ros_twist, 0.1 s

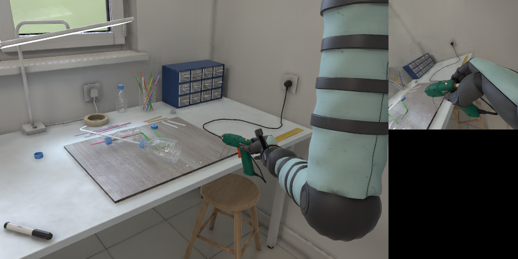R 415 -34 142, 77 46 -44, 56 -83 10, 19, tips 17 29 124, 22 66 125, 5 61 125, -12 58 121, -30 59 109. Base. Camera -413 290 578, 90 -16 -40, -16 -99 4

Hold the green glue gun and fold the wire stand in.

twist: {linear: {x: -0.031, y: -0.017, z: -0.174}, angular: {x: -0.01, y: -0.04, z: -0.13}}
gripper: {position: 0.005}
thumb: {thumb_x: 0.000, thumb_y: 0.000, thumb_z: 0.000}
index: {index_x: 0.000, index_y: 0.000, index_z: 0.000}
middle: {middle_x: 0.000, middle_y: 0.000, middle_z: 0.000}
ring: {ring_x: 0.000, ring_y: 0.000, ring_z: 0.000}
little: {little_x: 0.000, little_y: 0.000, little_z: 0.000}
cmd_vel: {linear: {x: 0.000, y: 0.000}, angular: {z: 0.00}}
